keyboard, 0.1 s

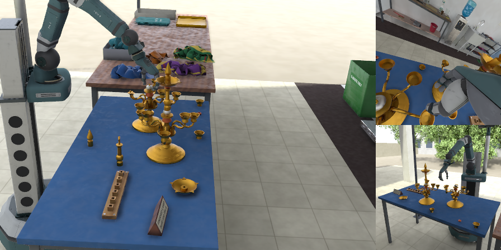R -149 661 1845, -8 97 22, 86 18 -49, 42, tips 15 18 125, 21 75 126, 4 75 125. Base. Camera 931, 2 42 91, 100 -4 0

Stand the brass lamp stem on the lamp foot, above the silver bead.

> a14 f5 s23 k1 e3 l2
